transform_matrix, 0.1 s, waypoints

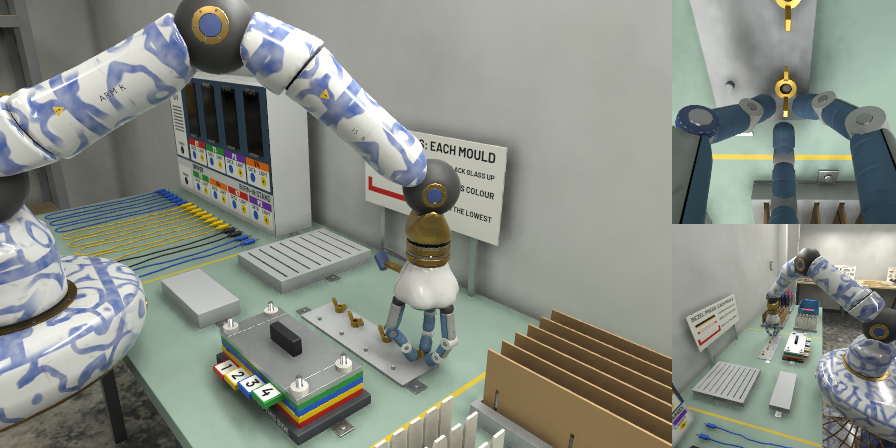R 548 -264 28, 0 1 -100, 91 -42 -1, 16, tips 0 -16 146, 14 8 146, -14 8 147. Base. Camera 96 -732 473, 51 78 -35, 83 -55 -2
matrix: 0.419 0.908 -0.002 0.548 0.908 -0.419 0.007 -0.264 0.006 -0.005 -1.000 0.028; gripper: 0.016; thumb: 0.000 -0.016 0.146; index: 0.014 0.008 0.146; middle: -0.014 0.008 0.147
base: 0.000 0.000 0.000

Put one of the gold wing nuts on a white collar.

matrix: 0.414 0.910 0.003 0.548 0.910 -0.414 0.003 -0.264 0.004 0.001 -1.000 0.028; gripper: 0.005; thumb: 0.000 -0.010 0.146; index: 0.009 0.005 0.147; middle: -0.008 0.005 0.147
base: 0.001 0.001 0.000
